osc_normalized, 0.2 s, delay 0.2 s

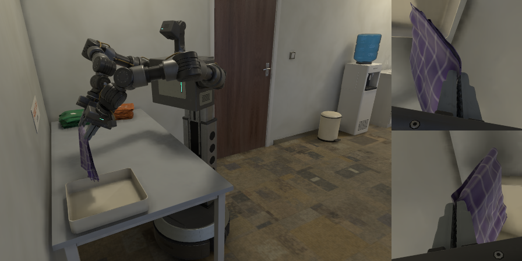R 651 -74 1065, 56 -5 -82, -77 34 -54, 3. L 714 87 1065, 40 -47 -79, 81 -22 54, 3. Base. Camera 1192 1047 1454, -72 -60 -36, -63 78 -2

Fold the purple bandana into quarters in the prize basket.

[0.067, 0.081, -0.003, 0.008, -0.022, -0.010, 0.91, 0.077, 0.079, 0.000, 0.009, -0.034, -0.013, 0.90, 0.000, 0.000, 0.000]
